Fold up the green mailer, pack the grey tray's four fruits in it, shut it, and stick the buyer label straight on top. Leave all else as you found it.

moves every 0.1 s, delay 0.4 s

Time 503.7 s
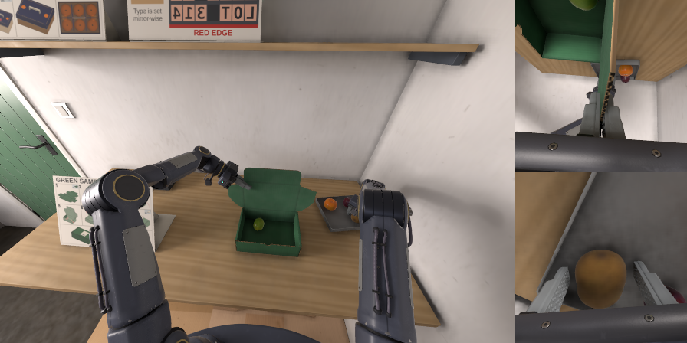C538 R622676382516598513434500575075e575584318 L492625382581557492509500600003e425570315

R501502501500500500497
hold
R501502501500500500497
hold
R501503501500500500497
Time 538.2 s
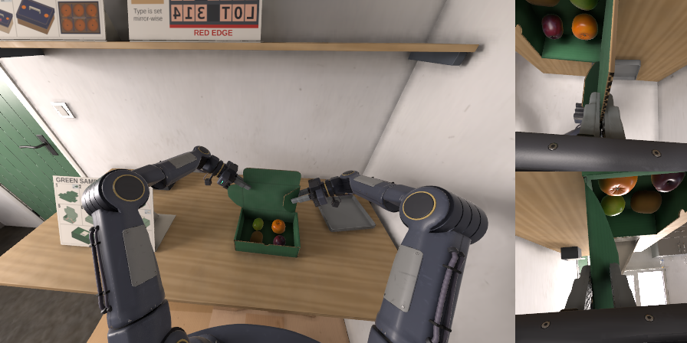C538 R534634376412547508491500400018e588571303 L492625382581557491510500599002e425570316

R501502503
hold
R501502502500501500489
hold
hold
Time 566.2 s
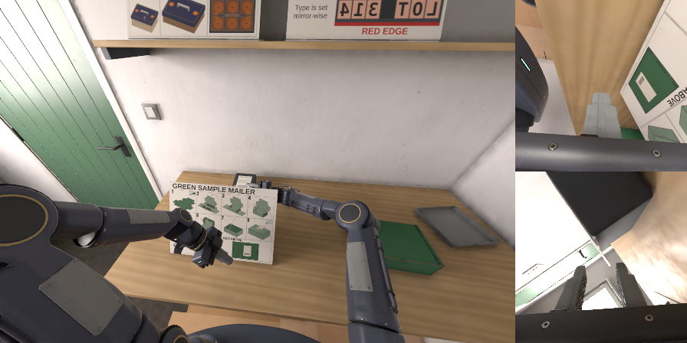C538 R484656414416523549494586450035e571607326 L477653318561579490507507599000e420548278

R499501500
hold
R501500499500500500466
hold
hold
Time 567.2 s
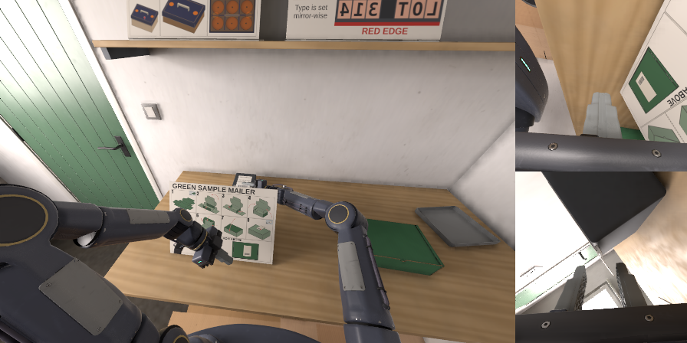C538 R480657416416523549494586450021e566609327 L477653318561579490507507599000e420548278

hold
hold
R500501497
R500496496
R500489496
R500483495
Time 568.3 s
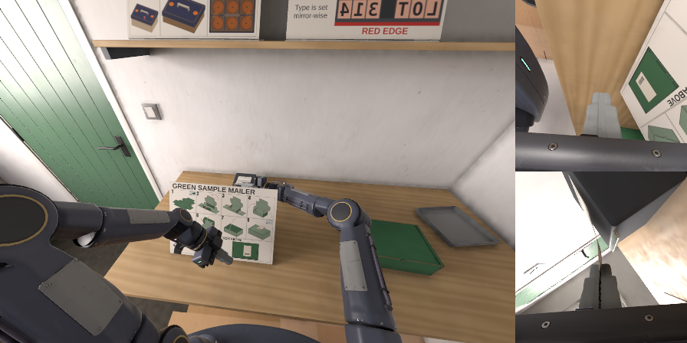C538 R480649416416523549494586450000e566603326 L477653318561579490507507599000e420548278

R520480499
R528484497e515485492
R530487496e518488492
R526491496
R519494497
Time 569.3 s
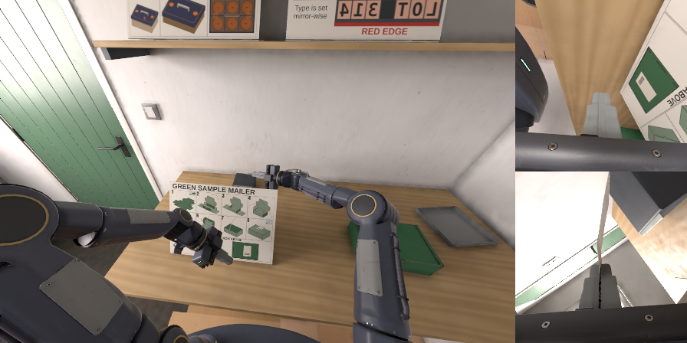C538 R495633415416523549494586450000e575590320 L477653318561579490507507599000e420548278

hold
R501500498
R502499497
hold
hold
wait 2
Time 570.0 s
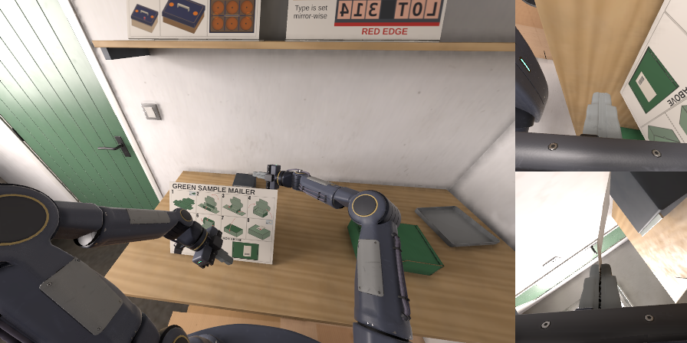C538 R495633415416523549494586450000e575590320 L477653318561579490507507599000e420548278

B499495500
B498486500
B497474500
B497464500
B496455500
B494447499
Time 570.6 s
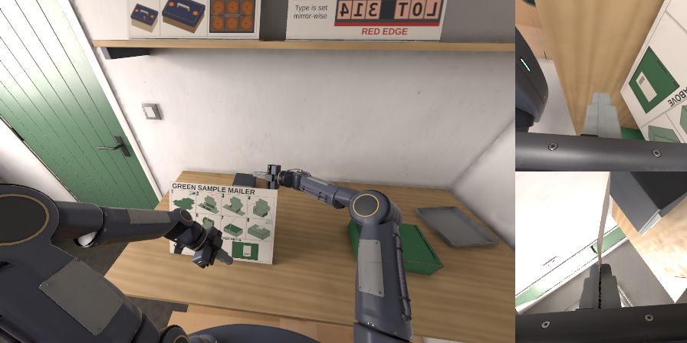C538 R495633414416523549495586450000e575590320 L477653318561579490507507599000e420548278

B493439499
B493435499
B493431500
B492428499
B492429500
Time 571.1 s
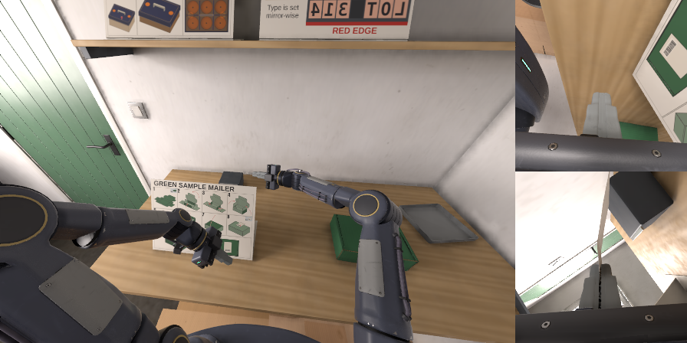C538 R494633414416523549494586450000e574590319 L476653318561579490507507599000e419547278

B493426503
B492430499
B493436498
B494445498
B495454499
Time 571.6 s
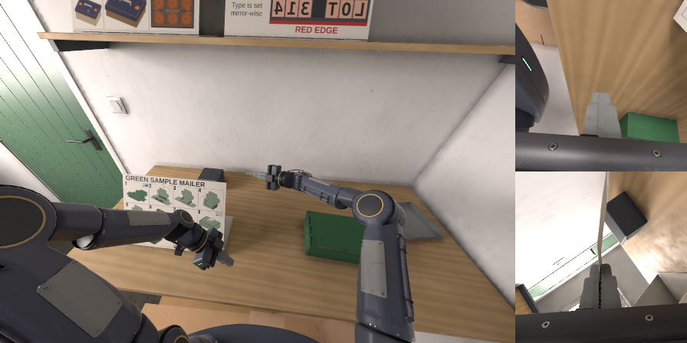C538 R498632412416523549494587450000e581589318 L481653316561579490507507600000e424547276

B496463499
B497472500
B498481500
hold
hold
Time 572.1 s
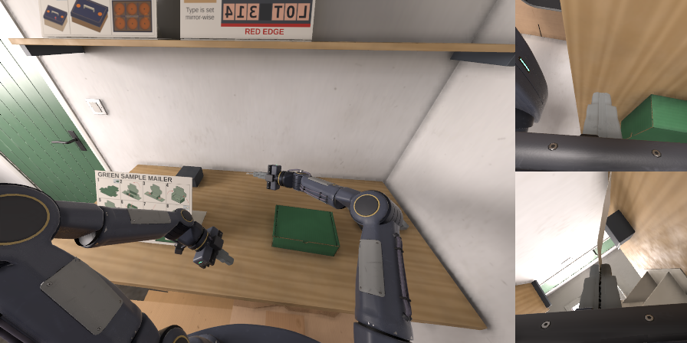C538 R496633414416523549495586450000e578590319 L479653318561579490507507599000e422548278

hold
hold
hold
hold
hold
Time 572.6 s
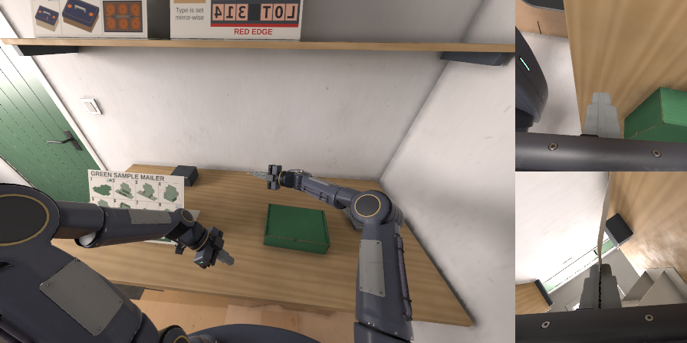C538 R497633414416523549495586450000e578590319 L479653317561579490507507599000e423548278

hold
R512499492
R524499486500501500500
R538497479
R545498474500501500500
R550497472
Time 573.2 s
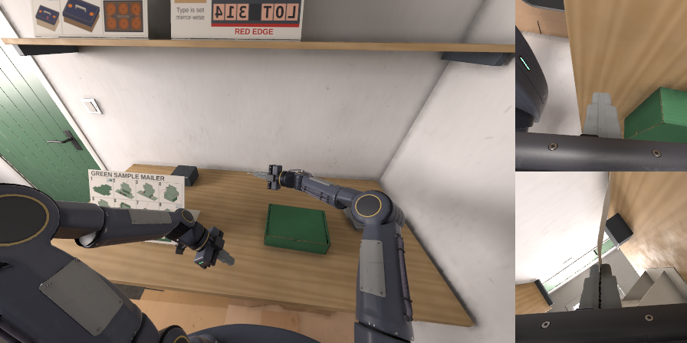C538 R497633414416523549494586450000e580590318 L479653317561579490507507599000e423548278

R550497471500501500500e530485473 L502500501
R550497471e528485472 L508498509501501501500
R548498470500501500500e523484471 L515495520502502501500
R544498466501501500500 L523493533504503502500
R538499461 L528491542504503502500
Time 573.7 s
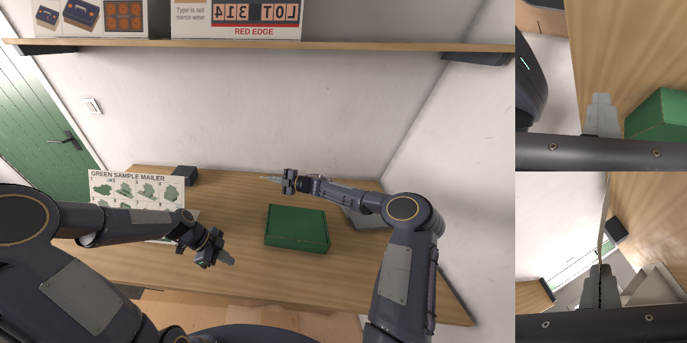C538 R518631402417523551493586450000e596582306 L479653317561579490507507599000e422548278

R530499457 L531489547505503502500
R522500456 L531489547505503502500
R514500454 L532490546505503503500
R510501454 L534492545504503503500
R508503455 L536495544503501503500
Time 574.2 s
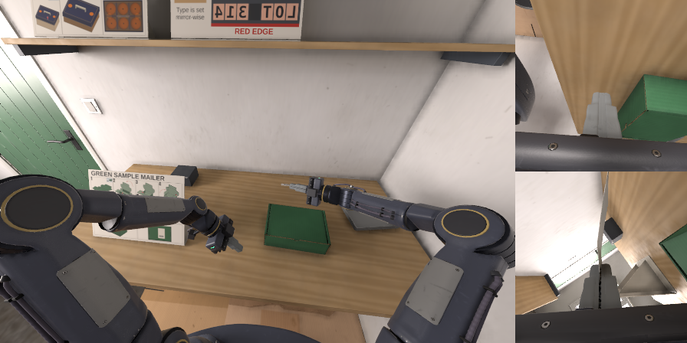C538 R540630385418523553492587451000e608574289 L489649333558581491511503599000e427551290

R507507459 L537497543501500503500
R505512472 L539498543501500503500
R503516488e505505500 L537499540501499503500
R501515497 L531500533501499503500
R501512499 L523500524
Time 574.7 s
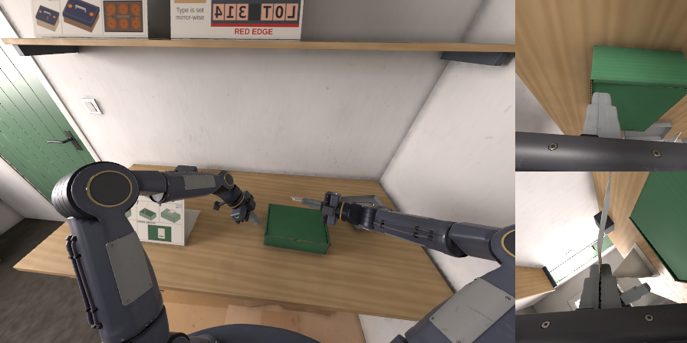C538 R546630363418523553492587451000e611566274 L505645356554584493516497599000e439558306

R500507499 L513499512501500501500
L505500504
hold
hold
hold
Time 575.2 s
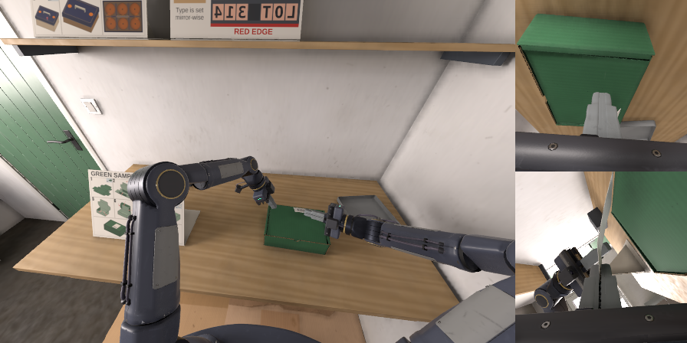C538 R547636358418523553492587451000e614570274 L520645374550586494516498599000e452566317

hold
L501500498
hold
L502500498
hold
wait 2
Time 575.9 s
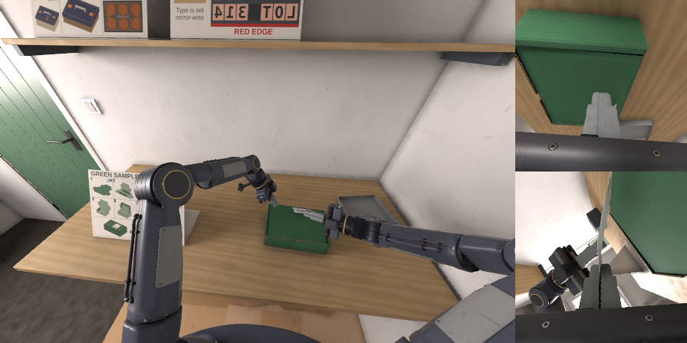C538 R547637358418523553493587451000e614570274 L521644374550587494516497599000e453566317

R501503499
R501506499
R501509499 L501500499
R501511499499500501500 L502500499
R501512497496500501500 L511502499
R501512494492500501500 L522505498500500501500
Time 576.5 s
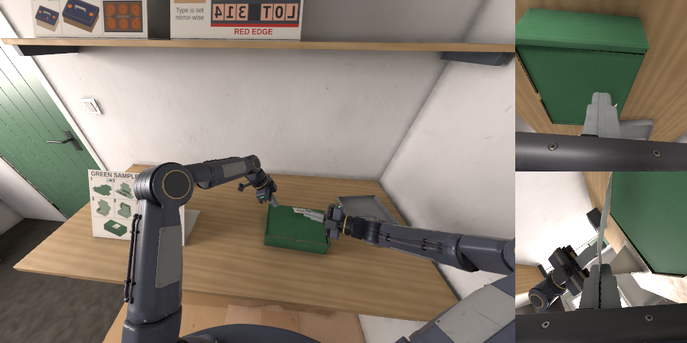C538 R547637358418523553493587451000e614570275 L521644374550587494516497599000e453566317

R500513491487500502500 L535507498
R500513491483500503500 L543508498501500502500
R500514492482500503500 L546509499501500502500
R500514493483500503500 L545511498501500502500
R500512494486500502500 L534515498
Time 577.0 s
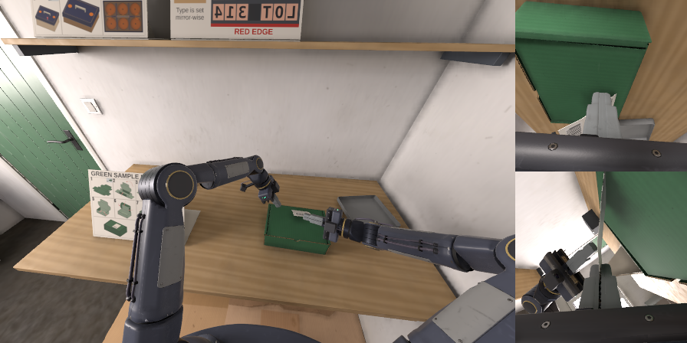C538 R547643357418526551491582444000e614571277 L527645373549587494516498599000e458567318

R500509496489500501500 L521517497
L510518498
R501502499498500500500 L505515499
L502512499
L501509499
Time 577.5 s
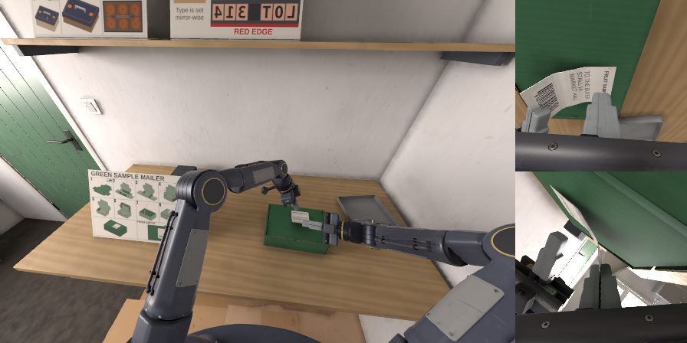C538 R546649354416535542488563423000e611570280 L546651373546588495516497599000e472574321

hold
hold
hold
R501500500500500500510 L501503499
R501499502500500501513
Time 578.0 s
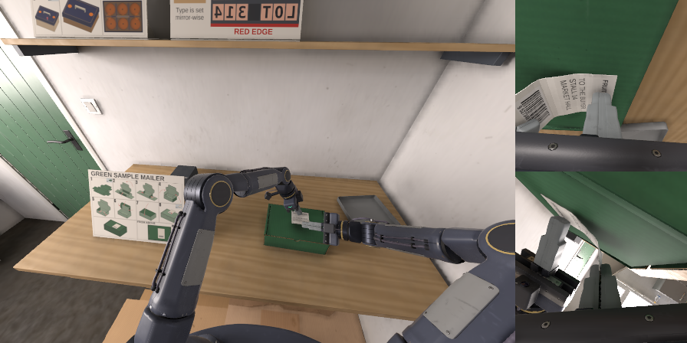C538 R546649353416537541488560421000e611570281 L548657373547588495516497599000e473576322

R502498503
R502498503500500500507 L501504499
hold
R501500500
R501498494501500500500
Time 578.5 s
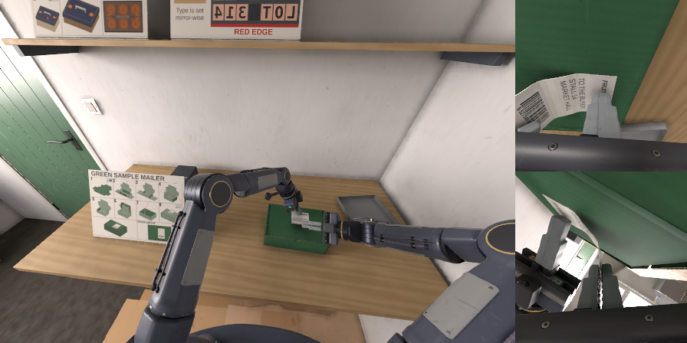C538 R546649354416536541487560421014e610570281 L548657373547588495516497599000e473576322

R500495488502500500500
R500493481503500500500
R500493476505500500500 L501504499500499501500
R503497472509500499500 L501504499500499504500e505496496
R505503470512500498500e507496478 L502505499501500508500e512496494
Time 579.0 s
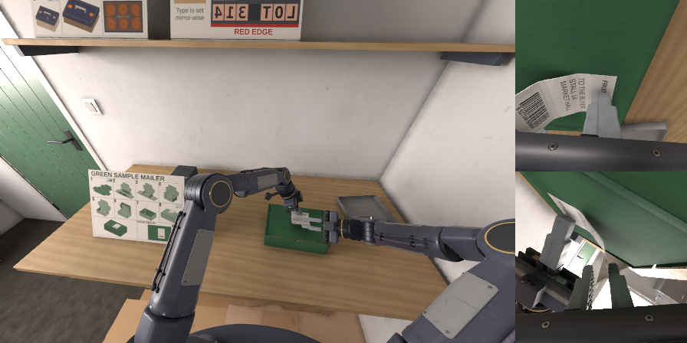C538 R546648354416536541488561421017e610568279 L548657373547588495516497599000e473576322

R508510468515500497500 L502506499502500513500
R508515471516499498500 L502506499502500515500
R507522478515499498500 L502506499503499517500
R504527488512500498500 L502506499503499517500
R502528496509500498500 L502506499503500517500
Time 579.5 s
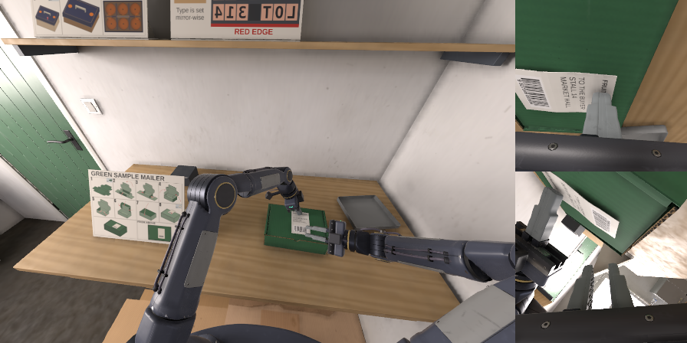C538 R547646341417532546489571431017e614566269 L548657373541591496516497599000e479576320

R502526502507500499500 L502506499502500516500
R503518506504500500500 L502505499502499513500
R503509507502500500500 L502505499502499510500
R502502505
L502504499
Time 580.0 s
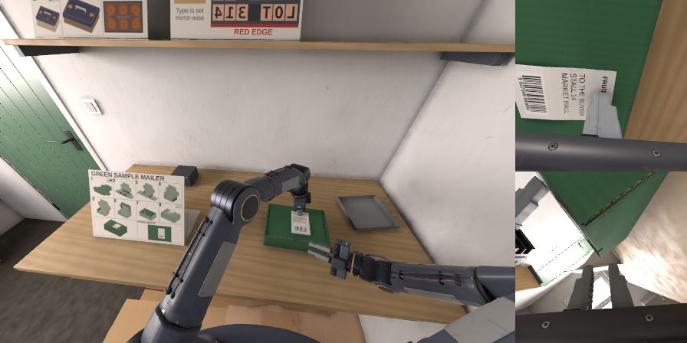C538 R549658333418524552492585448017e624581270 L548658373512599501516497599000e494580316

R501501500
hold
L502504498
L501504495
L501504490
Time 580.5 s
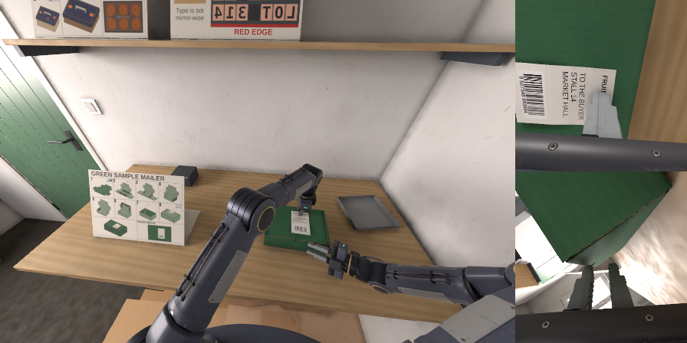C538 R549661336418523553492587451017e625583272 L548658373501600503515497599000e499583315

L499504482
L498505477
L498505475
L498505475
L498505474498500501500
L497505474
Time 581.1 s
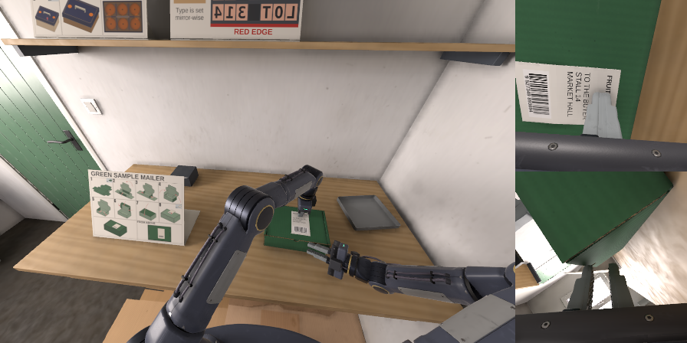C538 R549661336418522553492587451017e625583272 L548658369501600504516496599000e497577312

L497505473
L497505475
L498505478
R501500499 L499503484
R500494493 L499494490
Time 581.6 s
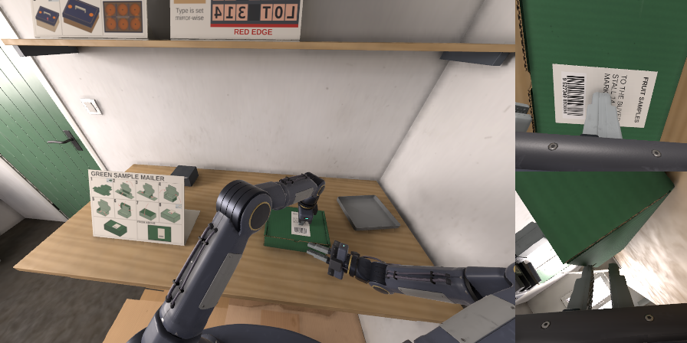C538 R549661336418522553492587451017e625583272 L546658359501600504515496599000e495569307

R502485487500500500514 L498483496499500500510
R513475488499500500500 L487473503500500498500
R527470494498500500530 L473473505499500496524
R535469501497500501500 L462479506499500494500
R539470505497500501540 L457483505499500493516
